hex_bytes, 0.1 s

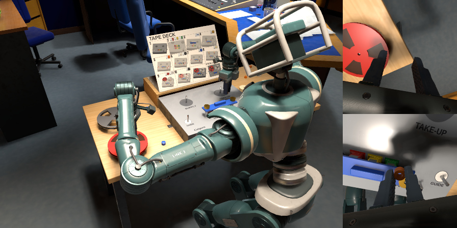R 259 675 1118, 1 100 0, 61 -1 79, 17. L -163 660 759, 0 100 0, -27 0 -96, 41. Base. Camera 838, -1 59 81, 100 2 0

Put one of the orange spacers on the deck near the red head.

8726F7803800800800FFF8008008008008008009F8800800800
